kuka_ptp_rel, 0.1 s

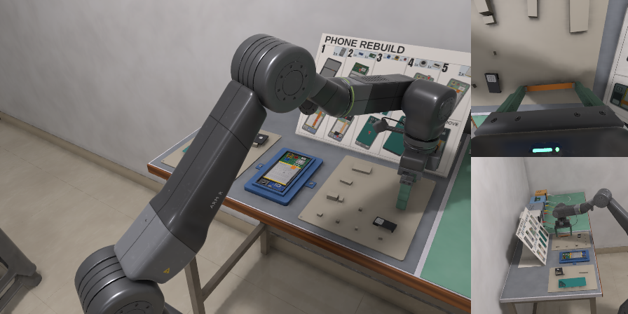R joints 23 53 50 0 77 65, 638 -312 21, 0 0 -100, 100 5 0, 102. Torso joints 381. Base. Camera -126 -405 602, 65 50 -57, 58 -82 -6

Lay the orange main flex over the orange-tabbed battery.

PTP_REL {A1 0.06, A2 -0.24, A3 -0.22, A4 0.00, A5 0.45, A6 -0.06}
GRIP(96.2)
